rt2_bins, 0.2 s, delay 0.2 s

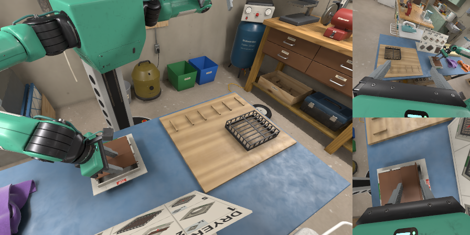R 549 -328 949, 7 46 -89, 93 -34 -10, 48. L 454 282 1276, 63 -59 -51, -58 -79 21, 110. Camera 878 -409 1430, -48 52 -71, 73 68 1

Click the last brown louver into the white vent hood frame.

0 128 128 126 126 129 128 167 128 128 128 128 128 128 0
